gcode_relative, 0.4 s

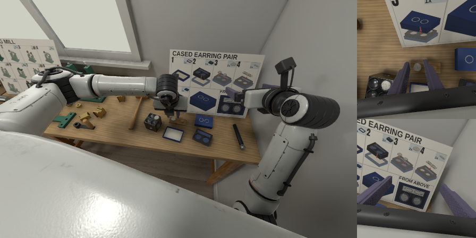R 579 -103 211, 84 22 -50, 32 -94 12, 128. L 483 173 44, 33 9 -94, 26 -97 0, 36. Base. Head 19 53. Camera 140 24 515, 56 20 -80, 33 -94 0

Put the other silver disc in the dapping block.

T2 G91 G1 X0.8 Y-0.1 Z-14.1
